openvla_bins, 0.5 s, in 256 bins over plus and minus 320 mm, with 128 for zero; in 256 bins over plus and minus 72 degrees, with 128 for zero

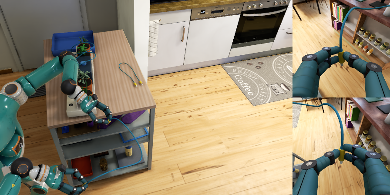R -244 335 1049, 81 38 44, 7 68 -73, 5, tips 0 -11 144, 12 11 146, -12 12 147. L -185 106 1284, 74 66 15, -43 63 -65, 5, tips 0 11 144, 12 -11 146, -12 -11 146. Base. Camera 1293, 2 -71 -70

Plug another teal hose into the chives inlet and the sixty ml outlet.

128 128 128 128 128 128 0 128 128 128 128 128 128 128 128 128 128 128 128 128 128 128 0 128 128 128 128 128 128 128 128 128 114 136 132
